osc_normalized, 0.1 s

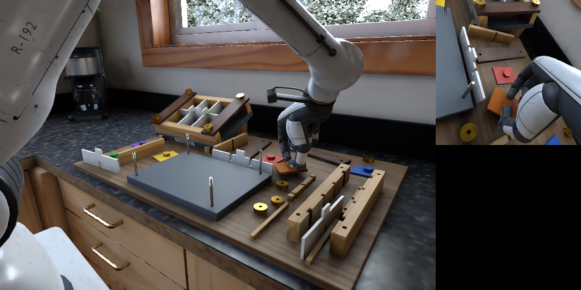R 678 -28 36, 0 0 -100, 62 79 0, 4, tips 24 47 155, 25 83 157, 9 62 96, -14 57 86, -30 57 78. Base. Camera 76 -392 334, 65 68 -33, 72 -70 -3

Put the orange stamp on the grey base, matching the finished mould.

[-0.018, 0.005, 0.098, 0.000, -0.001, 0.014, 1.00, 0.006, 0.006, -0.006, 0.000, 0.000, 0.000, 0.000, 0.000, -0.008, 0.000, 0.000, -0.007, 0.000, 0.001, -0.006, 0.000, 0.000, 0.000]
